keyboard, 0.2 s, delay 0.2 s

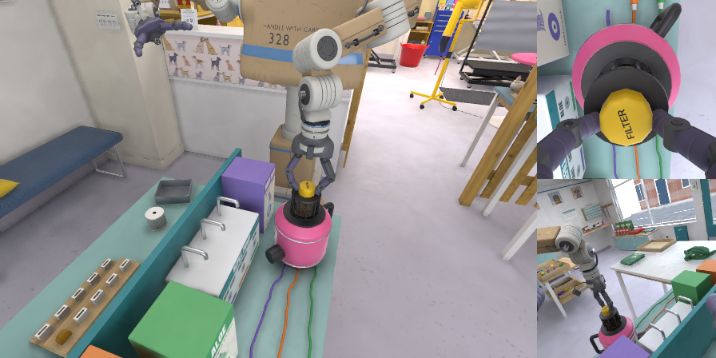R -271 139 790, 56 7 -82, -79 35 -51, 126, tips 0 -74 146, 0 74 147. L 104 416 528, 0 100 0, 96 0 -30, 34, tips 0 25 146, 0 -25 146. Camera 657, 1 60 80, 100 -2 0

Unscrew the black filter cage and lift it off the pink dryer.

R> w1 L> r1 w1 q22 x15
